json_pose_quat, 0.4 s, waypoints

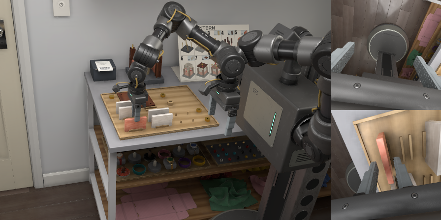R 517 -316 78, 0 0 -100, 1 -100 0, 30. L 370 112 307, 0 0 -100, 0 -100 0, 110. Base. Camera 933 1040 982, -32 -79 -52, -94 33 8
{"right": {"position": [0.517, -0.316, 0.078], "rotation": [0.000, -1.000, -0.007, -0.001], "gripper": 0.030}, "left": {"position": [0.370, 0.112, 0.307], "rotation": [0.001, 1.000, 0.000, 0.000], "gripper": 0.110}, "base": [0.000, 0.000, 0.000]}

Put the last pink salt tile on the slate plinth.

{"right": {"position": [0.517, -0.317, 0.061], "rotation": [0.000, -1.000, -0.007, 0.000]}}
